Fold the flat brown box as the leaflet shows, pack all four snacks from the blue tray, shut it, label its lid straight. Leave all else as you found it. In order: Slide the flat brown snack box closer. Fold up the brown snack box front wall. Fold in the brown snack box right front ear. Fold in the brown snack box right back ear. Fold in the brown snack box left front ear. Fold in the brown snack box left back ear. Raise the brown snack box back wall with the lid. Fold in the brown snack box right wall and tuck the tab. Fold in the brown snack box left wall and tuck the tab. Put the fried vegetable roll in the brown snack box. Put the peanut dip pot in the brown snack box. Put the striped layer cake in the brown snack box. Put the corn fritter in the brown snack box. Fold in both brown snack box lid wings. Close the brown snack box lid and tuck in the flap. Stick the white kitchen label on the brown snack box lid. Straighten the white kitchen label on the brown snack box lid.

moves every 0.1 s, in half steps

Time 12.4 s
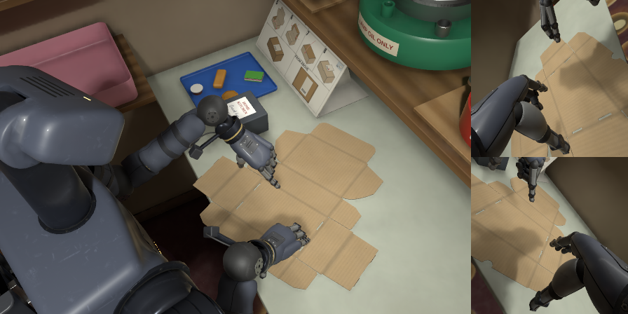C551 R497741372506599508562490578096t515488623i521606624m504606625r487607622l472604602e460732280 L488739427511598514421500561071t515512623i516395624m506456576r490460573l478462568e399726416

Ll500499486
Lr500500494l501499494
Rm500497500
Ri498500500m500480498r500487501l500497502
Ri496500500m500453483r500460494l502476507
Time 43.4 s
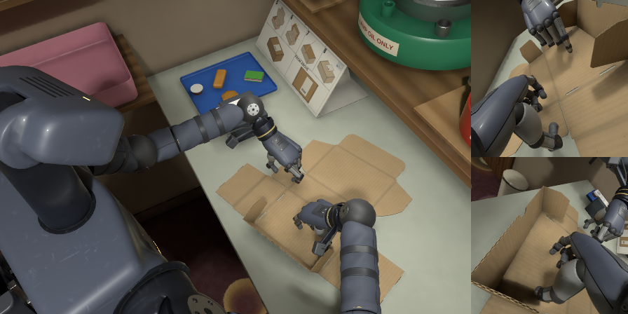C551 R519760392501600501430500572045t514506624i515588624m506543575r490540566l479539560e526708300 L506761442507599493425510566031t516485607i516422607m506456574r491460566l478461560e414714430

R491524494t501498500 L511516575
R496526498 L502508534
R498526497
Rt499501500
Ri500502501 L501504502500500500500
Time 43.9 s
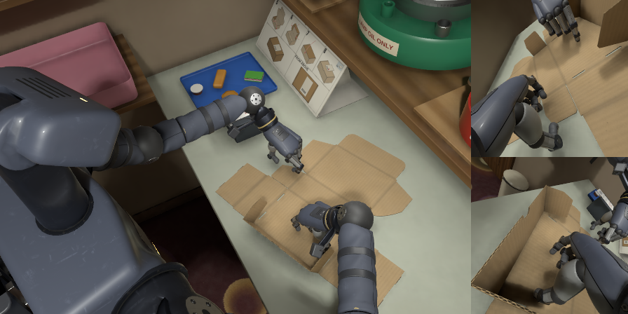C551 R518761392501600501430500572047t514503623i515588623m506543575r490540566l479539560e525709300 L506762449508599493426511566031t516485607i516422607m506456574r491460566l478461560e420710433

hold
hold
Rt500502499
Ri500503500
L500502500
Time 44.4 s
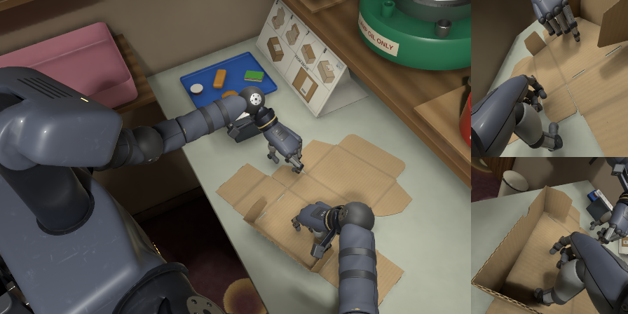C551 R518761392500600501430499572047t514504623i515589624m506543575r490540566l479539560e525709299 L506762449508599493426511566031t516485607i516422607m506456574r491460566l478461560e419710433

Rt498502500i500503500
hold
R499526498t498502500
Rt500502500
L502506503
Rt499502500 L504514502
